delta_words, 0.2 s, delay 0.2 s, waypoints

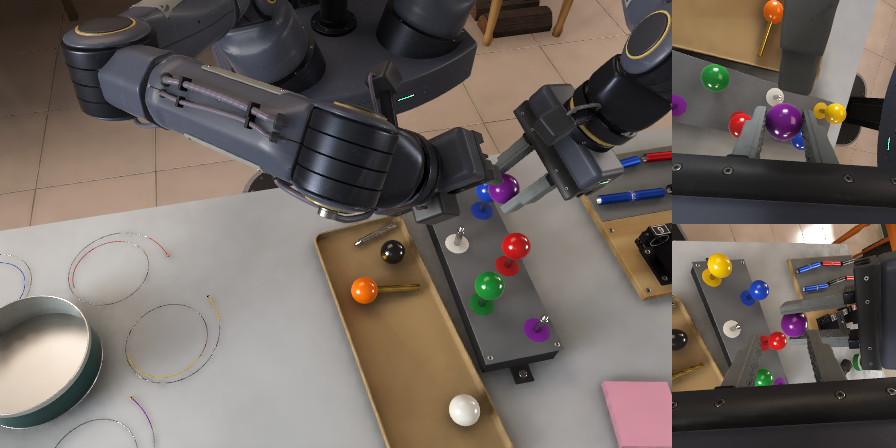R 144 458 398, 61 65 45, 76 -64 -10, 45. L 195 492 422, -43 90 11, -38 -29 88, 34. Camera 664, 0 80 60, 100 0 0

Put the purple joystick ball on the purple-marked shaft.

R left 44 down 1 near 19 tipnear 4 cw 7 tipleft 16 L right 24 down 21 near 51 tipnear 12 ccw 3 tipright 10 close 34
